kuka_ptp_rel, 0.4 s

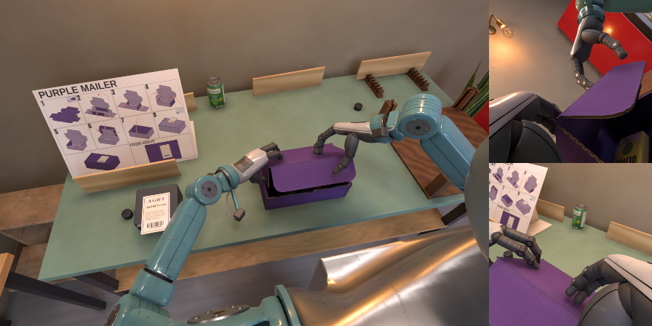R joints 32 25 -32 121 44 -85 50, 424 -55 981, -23 47 -85, 97 22 -14, 63, tips 16 8 124, 21 86 125, 4 86 125. L joints 19 37 -31 105 90 -32 -50, 466 85 929, 29 -55 -78, -43 65 -62, 63, tips 15 -8 124, 21 -86 126, 4 -86 125. Torso joints 350. Base. Camera 71 215 1517, 58 -9 -81, -19 -98 -4

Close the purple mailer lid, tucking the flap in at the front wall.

R: PTP_REL {A1 -5.84, A2 0.29, A3 -2.26, A4 0.93, A5 -10.47, A6 11.45, A7 -2.97}
R: GRIP(63.3)
L: PTP_REL {A1 0.03, A2 -0.04, A3 0.03, A4 -0.13, A5 0.14, A6 -0.06, A7 -0.14}
L: GRIP(62.0)
L: SET_thumb({thumb_x 1.0, thumb_y -0.5, thumb_z 0.0})
